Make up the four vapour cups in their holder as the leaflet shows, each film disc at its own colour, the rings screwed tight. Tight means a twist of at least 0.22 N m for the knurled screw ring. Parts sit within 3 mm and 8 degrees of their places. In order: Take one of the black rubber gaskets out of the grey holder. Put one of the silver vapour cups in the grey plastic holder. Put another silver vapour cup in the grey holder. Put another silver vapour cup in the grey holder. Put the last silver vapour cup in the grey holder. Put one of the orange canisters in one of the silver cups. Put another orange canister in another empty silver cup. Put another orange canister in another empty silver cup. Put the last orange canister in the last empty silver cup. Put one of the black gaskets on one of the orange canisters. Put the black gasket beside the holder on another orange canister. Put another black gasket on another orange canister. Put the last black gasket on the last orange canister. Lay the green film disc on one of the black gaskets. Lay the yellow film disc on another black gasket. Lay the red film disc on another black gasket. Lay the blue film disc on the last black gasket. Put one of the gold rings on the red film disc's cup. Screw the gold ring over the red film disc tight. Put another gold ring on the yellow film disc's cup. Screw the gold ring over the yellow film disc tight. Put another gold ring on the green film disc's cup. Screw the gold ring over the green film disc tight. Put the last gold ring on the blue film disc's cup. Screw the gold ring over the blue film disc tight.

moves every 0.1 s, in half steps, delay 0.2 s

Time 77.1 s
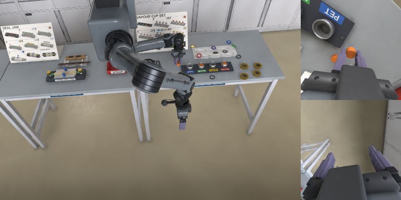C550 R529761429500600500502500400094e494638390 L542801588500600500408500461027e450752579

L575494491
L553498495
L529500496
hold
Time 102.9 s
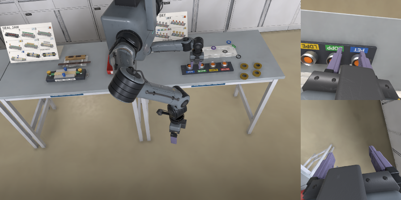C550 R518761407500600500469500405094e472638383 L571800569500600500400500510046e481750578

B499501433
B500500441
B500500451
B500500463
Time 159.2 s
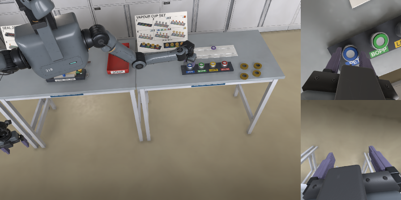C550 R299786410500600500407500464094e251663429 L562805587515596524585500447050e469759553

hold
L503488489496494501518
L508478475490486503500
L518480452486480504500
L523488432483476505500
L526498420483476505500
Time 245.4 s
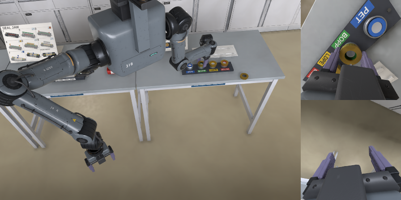C550 R432755369500600500414500448094e382632380 L584806587493600495445500584057e534744529

hold
L500500500502492498500
L502500500507464491500
L502502500511438489500e518508452
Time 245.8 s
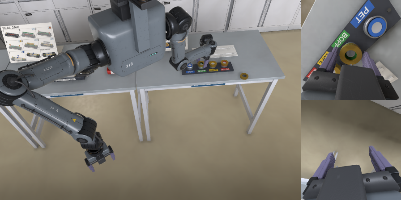C550 R432755369500600500414500448094e382632380 L584806587493600495445500583067e534744528

L500502498507432493500
L498502498504444498500e505502487
L502498504502468500500
hold
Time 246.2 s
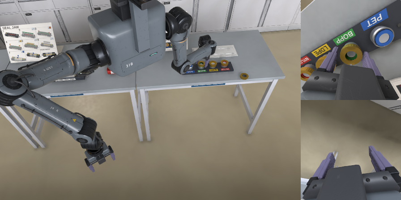C550 R432755369500600500414500448094e382632380 L584806586500600499418500557067e537745522

L500500500
hold
hold
L500500500500500500478
hold
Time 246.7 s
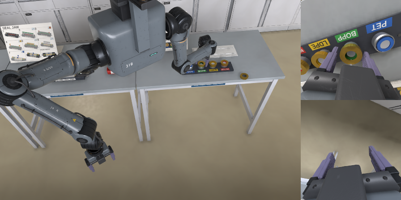C550 R432755369500600500414500448094e382632380 L584806587500600500411500545067e537745522

hold
hold
hold
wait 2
L500500500500530500500
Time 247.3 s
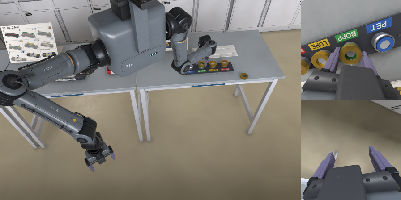C550 R432755369500600500414500448094e382632380 L584806587500600500411500545056e537745522

L500500500500574500500
L500500500500598500500
L500500500500606500500
L500500500500608500500
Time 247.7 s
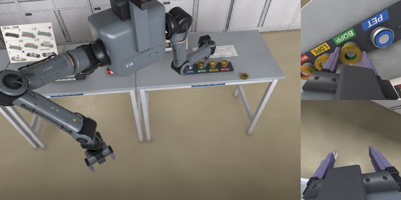C550 R432755369500600500414500448094e382632380 L584806587500600500425500567056e536746521

L502500500500606500500
L502500500498606500500
L502500500498606500500
L500500500500606498500
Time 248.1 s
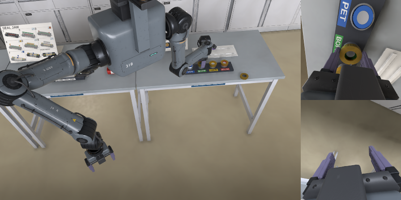C550 R432755369500600500414500448094e382632380 L584806587500600500497500600056e533746517

L500500500500606498500
L502500500500606500500
L502500500500608500500
L502500500500606500500
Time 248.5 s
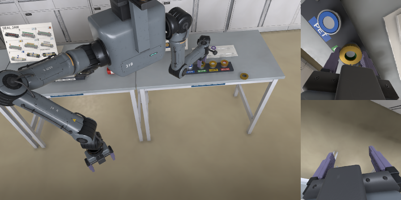C550 R432755369500600500414500448094e382632380 L584806587500600500571500571056e532746514

L502500500500606500500
L500500500500606500500
L500500500500606500500
L500500500500606500500
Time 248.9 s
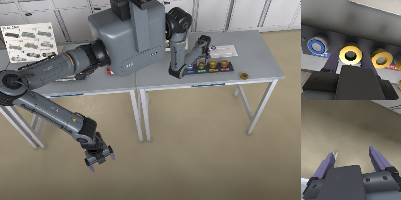C550 R432755369500600500414500448094e382632380 L584806587500600500600500496056e531746513

L502500500500608500500
L502500500500606500500
L500500500500606500500e515498515
L500500500500606500500
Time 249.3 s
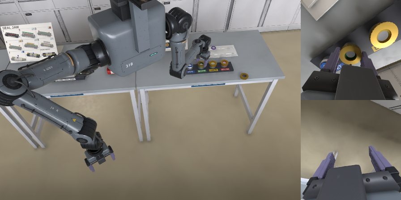C550 R432755369500600500414500448094e382632380 L584806587500600500566500425056e532746513

L500500500500608500500
L502500500500608500500
L502500500500606500500
L502500500500606500500
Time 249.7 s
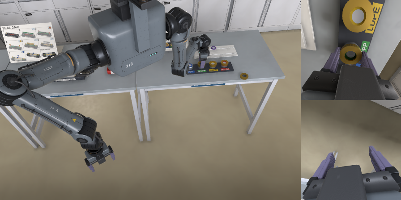C550 R432755369500600500414500448094e382632380 L584806587500600500490500401056e535746516

L500500500500606500500
L500500502500606500500e505498510
L502500502500606500500e500500498
L502500500500608500500e498500500
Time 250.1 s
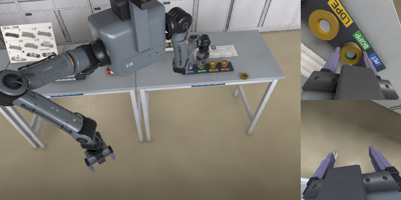C550 R432755369500600500414500448094e382632380 L584806587500600500420500439056e538745521

L502500500500608498500e498500500
L502500500500606498500e498500498
L502500500500606500500e498500500
L502500500500608500500e500500502
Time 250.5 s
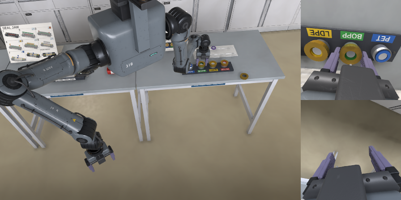C550 R432755369500600500414500448094e382632380 L584806587500600500404500526056e538745521

L502500500500606498500e503498506
L502500500500578498500
L502500502500536500500e502500502
hold
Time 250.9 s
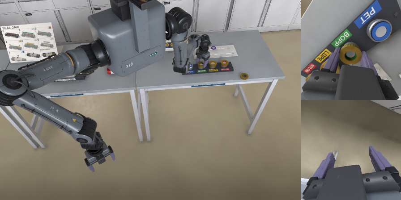C550 R432755369500600500414500448094e382632380 L584806587500600500444500583056e538745522

L502500500
L502500500500498498515
L502500500500498500511
L502500500500500500500
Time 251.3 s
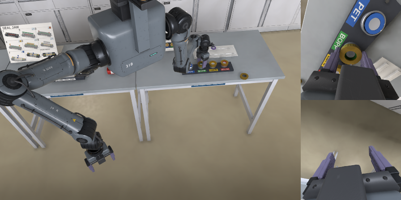C550 R432755369500600500414500448094e382632380 L584806587500600500458500591056e538745522

hold
hold
hold
hold
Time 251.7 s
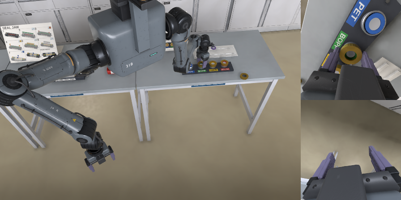C550 R432755369500600500414500448094e382632380 L584806587500600500458500591067e538745522

L500500500500472500500
L500500500500428500500
L500500500500402500500
L498500500500396500500
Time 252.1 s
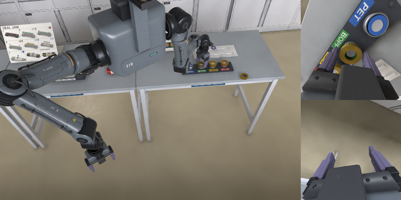C550 R432755369500600500414500448094e382632380 L584806587500600500436500577067e538746520

L498500500500396500500
L500500500500396500500
L500500500502396500500
L500500500502396500500
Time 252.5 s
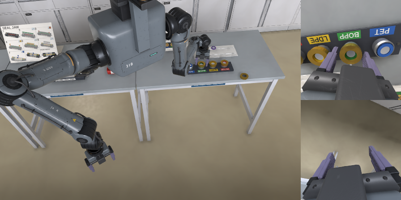C550 R432755369500600500414500448094e382632380 L584806587500600499402500518067e536746517

L500500500500396500500
L502500500500396500500
L500500500500396502500
L498500500500396502500
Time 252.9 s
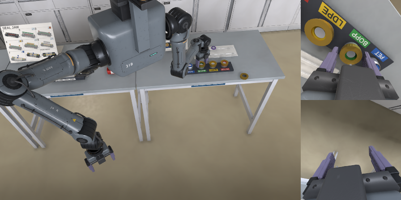C550 R432755369500600500414500448094e382632380 L584806587500600500419500442067e534747514

L500500500500396500500
L500500500500396500500
L500500500500396500500
L500500500500396500500
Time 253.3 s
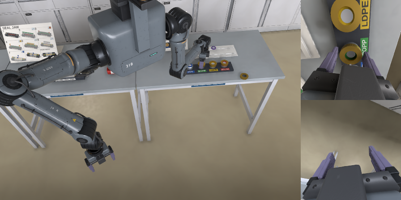C550 R432755369500600500414500448094e382632380 L584806587500600500485500401067e532747513

L500500500500396500500
L500500500500396502500
L500500500500396502500
L500500502500396500500
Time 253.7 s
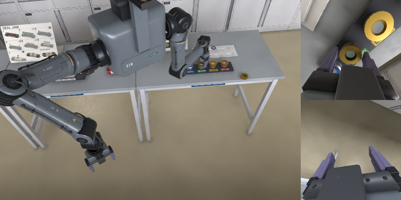C550 R432755369500600500414500448094e382632380 L584806587500600500561499421067e532747513

L502500500500396500500
L502500500500398500500
L500500500500398500500
L498500500500396502500
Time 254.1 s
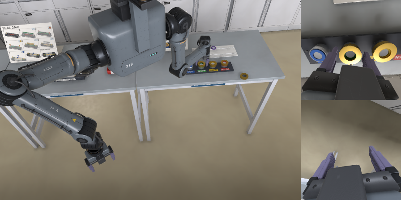C550 R432755369500600500414500448094e381632380 L584806587500600500599500488067e533746515

L500500500500396502500
L500500502500396500500e522494522
L500500500500396500500
L502500500500396500500e509498511
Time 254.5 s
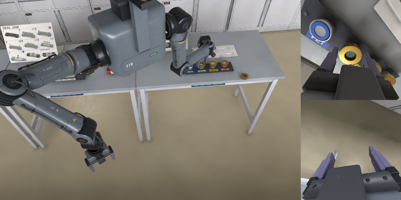C550 R432755369500600500414500448094e381632380 L584807587500600500578500563067e535746519

L500500500500396500500e500500502
L498500498500396500500e498500500
L500500500500396500500e498498500
L500500500500396500500e498500500
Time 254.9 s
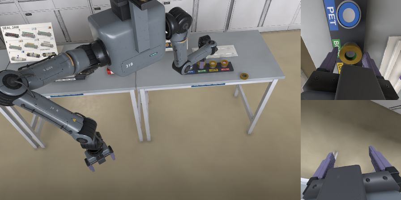C550 R432755369500600500414500448094e381632380 L584806587500600500499500600067e538745521

L498500500500394500500e498500500
L500500500500394500500e500500500
L500500500500422500500
L500500500500466500500
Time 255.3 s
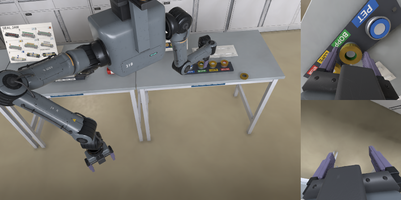C550 R432755369500600500414500448094e382632380 L584806587500600500435500576067e538746521

hold
L500500500
L500500500500500500478
hold
hold
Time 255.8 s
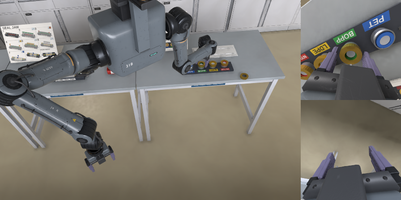C550 R432755369500600500414500448094e382632380 L584806587500600500418500557067e538745522

hold
hold
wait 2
L500500500500528500500
L500500500500572500500
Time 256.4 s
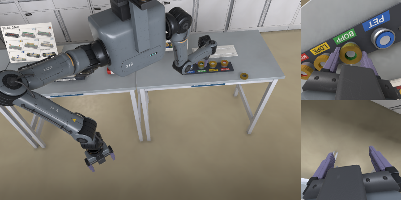C550 R432755369500600500414500448094e382632380 L584806587500600500418500557057e538745522

L500500500500598500500
L500500500500604500500
L500500500500604500500
L500500500500604500500
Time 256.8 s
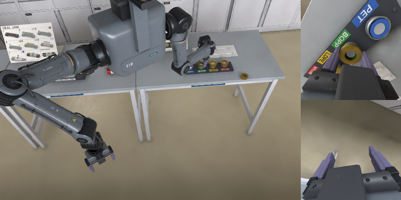C550 R432755369500600500414500448094e382632380 L584806587500600500451500587057e536746520

L500500500500604500500
L500500500500604500500
L500500500500604500500
L500500502500604500500
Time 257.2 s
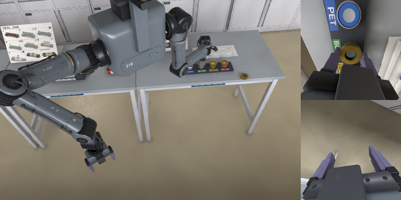C550 R432755369500600500414500448094e382632380 L584807587500600500529500596057e533746516

L500500502500604500500
L502500502502604500500
L502500502502604500500
L502500502500604500500
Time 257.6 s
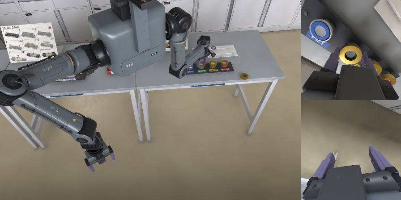C550 R432755369500600500414500448094e382632380 L584807587500600499589500546057e532746514

L502500502500604500500
L502500502500604498500
L502500502500604498500
L502500500500604500500
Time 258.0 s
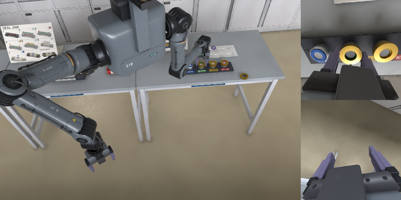C550 R432755369500600500414500448094e382632380 L584807587499600500595501469057e532747513

L502500500500606500500
L502500500500604500500
L502500500500604498500e514498517
L502500500500604498500
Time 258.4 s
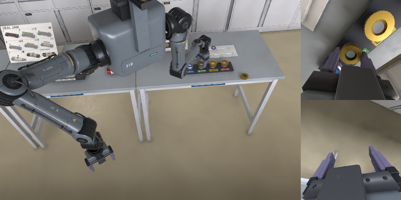C550 R432755369500600500414500448094e382632380 L584807587499600500543500410057e533746513

L502500500500604500500
L502500500500604500500
L502500500498604500500
L502500500500604500500
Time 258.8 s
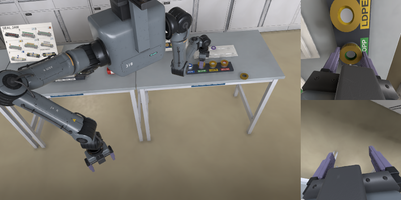C550 R432755369500600500414500448094e382632380 L584807587500600500456500410057e536746518

L502500500500604500500e506498516
L502500500500604500500e505500506
L502500500500604500500e500500500
L502500500500604498500e498500500
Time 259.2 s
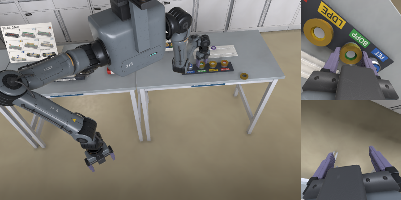C550 R432755369500600500414500448094e382632380 L584807587500600500409500459057e537745521

L500500500500604498500e498500498
L502500500500606500500e500500500
L502500500500606500500e498500502
L500500500500604500500e500498504
